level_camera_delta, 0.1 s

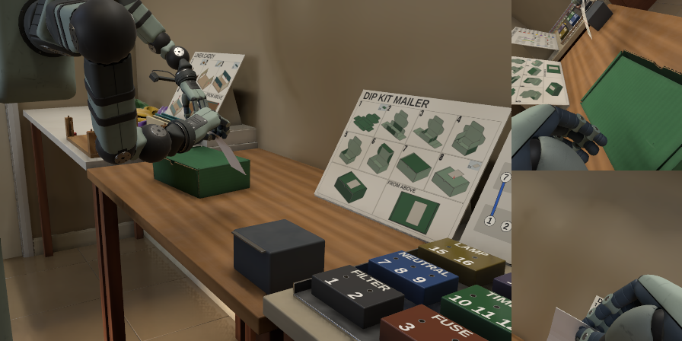R -89 205 1115, 31 53 79, 57 -77 29, 0, tips 14 34 103, 17 43 104, 4 43 104, -10 47 101. L -183 240 1524, -1 100 0, -63 -1 78, 35, tips 13 -15 105, 18 -63 106, 4 -63 105, -10 -64 102. Base. Camera 1198, 0 25 97, 100 0 0

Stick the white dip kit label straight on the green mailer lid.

R489501555501500501500t501510496i500493497m500497498 L501500500500500500501t500500500i500500500m500500500r500500500 B500500500
